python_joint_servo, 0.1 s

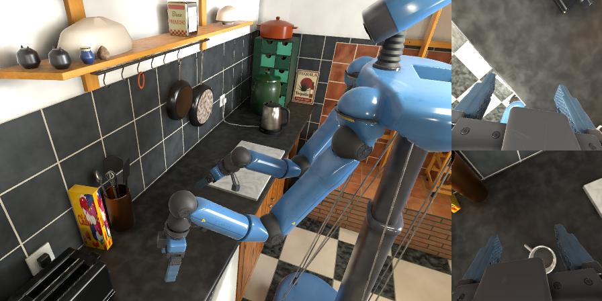R joints -50 36 83 -35 -92 54, 575 176 241, 67 -10 -74, -22 -97 -7, 84. L joints 40 32 95 0 -113 0, 505 572 218, 19 16 -97, 64 -77 0, 94. Torso joints 795. Camera 136 1030 943, 34 -80 -50, -92 -40 3
right.servo_j([-0.874, 0.624, 1.447, -0.611, -1.613, 0.949])
right.gripper.move(0.084)
left.servo_j([0.698, 0.563, 1.659, 0.001, -1.974, -0.001])
left.gripper.move(0.094)
torso.move(0.795)

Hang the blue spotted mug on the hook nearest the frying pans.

right.servo_j([-0.918, 0.606, 1.385, -0.588, -1.667, 1.063])
